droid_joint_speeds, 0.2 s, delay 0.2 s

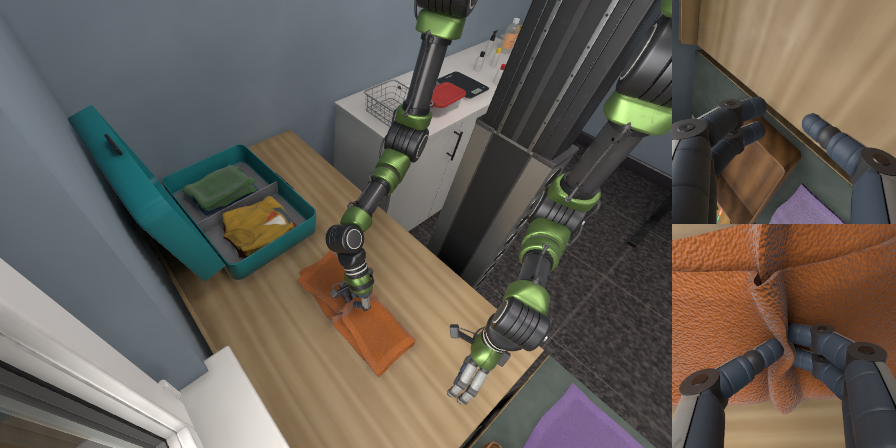R joints -21 3 77 40 -69 99, 451 -13 24, 2 0 -100, 0 -100 0, 2, tips 0 -9 142, 12 10 144, -12 11 144. L joints 18 -13 111 5 -102 1, 440 322 131, 58 13 -80, -75 -30 -59, 29, tips 0 24 146, 12 -23 147, -12 -23 147. Torso joints 752. Base. Camera 805 310 942, -41 -49 -77, -79 61 3

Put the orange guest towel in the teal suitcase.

[0.00, -0.08, 0.36, -0.04, -0.17, 0.14, 1.00, 0.000, 0.000, 0.000, 0.000, 0.000, 0.000, 0.000, 0.000, 0.000, 0.00, 0.00, 0.00, 0.00, 0.00, 0.00, 0.76, 0.000, 0.000, 0.000, 0.000, 0.000, 0.000, 0.000, 0.000, 0.000, 0.000, 0.000, 0.000, 0.00]
